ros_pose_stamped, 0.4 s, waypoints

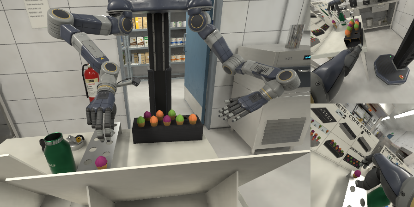R 625 -222 146, 39 -1 -92, 92 -3 39, 47, tips 15 16 124, 24 78 125, 6 78 126, -10 40 66, -21 40 59. L 384 320 57, -44 -14 -88, -25 97 -3, 28, tips 55 -104 74, 26 -141 101, 5 -154 102, -17 -145 97, -40 -123 85. Base. Camera 1067 -94 434, -91 4 -40, 7 100 -4
right_pose: {position: {x: 0.6252, y: -0.2217, z: 0.1462}, orientation: {x: 0.705, y: 0.681, z: 0.138, w: 0.143}}
right_gripper: {position: 0.0475}
right_thumb: {thumb_x: 0.0150, thumb_y: 0.0155, thumb_z: 0.1242}
right_index: {index_x: 0.0238, index_y: 0.0779, index_z: 0.1254}
right_middle: {middle_x: 0.0060, middle_y: 0.0781, middle_z: 0.1256}
right_ring: {ring_x: -0.0101, ring_y: 0.0397, ring_z: 0.0656}
right_little: {little_x: -0.0211, little_y: 0.0395, little_z: 0.0593}
left_pose: {position: {x: 0.3836, y: 0.3197, z: 0.0572}, orientation: {x: 0.119, y: -0.964, z: 0.046, w: 0.235}}
left_gripper: {position: 0.0282}
left_thumb: {thumb_x: 0.0551, thumb_y: -0.1038, thumb_z: 0.0745}
left_index: {index_x: 0.0264, index_y: -0.1405, index_z: 0.1007}
left_middle: {middle_x: 0.0045, middle_y: -0.1535, middle_z: 0.1018}
left_ring: {ring_x: -0.0175, ring_y: -0.1447, ring_z: 0.0970}
left_little: {little_x: -0.0403, little_y: -0.1231, little_z: 0.0849}
base: {forward: 0.0000, left: 0.0000, turn_left: 0.000}

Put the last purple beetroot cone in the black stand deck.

right_pose: {position: {x: 0.6552, y: -0.2383, z: 0.1443}, orientation: {x: 0.712, y: 0.673, z: 0.136, w: 0.143}}
right_gripper: {position: 0.0473}
right_thumb: {thumb_x: 0.0151, thumb_y: 0.0156, thumb_z: 0.1242}
right_index: {index_x: 0.0238, index_y: 0.0780, index_z: 0.1254}
right_middle: {middle_x: 0.0060, middle_y: 0.0782, middle_z: 0.1256}
right_ring: {ring_x: -0.0102, ring_y: 0.0396, ring_z: 0.0649}
right_little: {little_x: -0.0216, little_y: 0.0397, little_z: 0.0595}
left_pose: {position: {x: 0.3834, y: 0.3193, z: 0.0570}, orientation: {x: 0.119, y: -0.964, z: 0.042, w: 0.234}}
left_gripper: {position: 0.0275}
left_thumb: {thumb_x: 0.0552, thumb_y: -0.1042, thumb_z: 0.0746}
left_index: {index_x: 0.0271, index_y: -0.1432, index_z: 0.0972}
left_middle: {middle_x: 0.0048, middle_y: -0.1529, middle_z: 0.1021}
left_ring: {ring_x: -0.0175, ring_y: -0.1450, ring_z: 0.0968}
